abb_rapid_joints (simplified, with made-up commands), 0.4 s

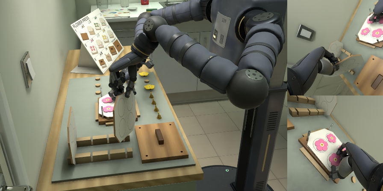R joints 72 33 -93 112 36 -69 72, 509 -44 39, 0 0 -100, 96 29 0, 27, tips 16 18 107, 16 76 108, 6 44 68, -10 41 61, -22 40 55. L joints 72 57 -60 119 59 -86 27, 525 243 211, 5 25 -97, -92 39 5, 0, tips 15 -39 124, 24 -54 126, 6 -55 125, -10 -42 56, -22 -42 51. Torso joints 706. Base. Camera 594 1087 635, -13 -88 -46, -99 17 -3
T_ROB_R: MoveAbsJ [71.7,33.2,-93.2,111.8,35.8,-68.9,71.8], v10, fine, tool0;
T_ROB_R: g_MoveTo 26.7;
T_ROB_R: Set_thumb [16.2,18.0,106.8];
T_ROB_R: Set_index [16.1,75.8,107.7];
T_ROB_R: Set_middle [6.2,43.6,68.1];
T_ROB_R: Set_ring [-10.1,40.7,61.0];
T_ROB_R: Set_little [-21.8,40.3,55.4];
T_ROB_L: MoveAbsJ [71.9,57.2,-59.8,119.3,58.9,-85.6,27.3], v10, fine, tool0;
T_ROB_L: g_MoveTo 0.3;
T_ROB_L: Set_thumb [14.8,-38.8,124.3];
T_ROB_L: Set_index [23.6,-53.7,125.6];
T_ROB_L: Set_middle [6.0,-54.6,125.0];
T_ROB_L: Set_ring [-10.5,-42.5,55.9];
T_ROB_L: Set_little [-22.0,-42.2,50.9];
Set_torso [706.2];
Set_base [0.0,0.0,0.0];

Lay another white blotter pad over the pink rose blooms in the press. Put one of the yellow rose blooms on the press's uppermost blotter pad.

T_ROB_R: MoveAbsJ [71.8,33.3,-93.1,112.2,35.9,-69.1,71.8], v10, fine, tool0;
T_ROB_R: g_MoveTo 26.3;
T_ROB_R: Set_thumb [16.2,17.0,106.8];
T_ROB_R: Set_index [16.1,74.8,107.7];
T_ROB_R: Set_middle [6.2,43.6,68.9];
T_ROB_R: Set_ring [-10.2,40.4,61.1];
T_ROB_R: Set_little [-21.5,40.3,55.5];
T_ROB_L: MoveAbsJ [72.8,55.9,-61.0,121.6,58.5,-86.9,23.2], v30, fine, tool0;
T_ROB_L: g_MoveTo 0.0;
T_ROB_L: Set_thumb [16.0,-51.0,120.1];
T_ROB_L: Set_index [21.9,-46.7,123.0];
T_ROB_L: Set_middle [5.6,-48.6,122.1];
T_ROB_L: Set_ring [-10.7,-42.7,55.8];
T_ROB_L: Set_little [-21.3,-41.3,51.5];
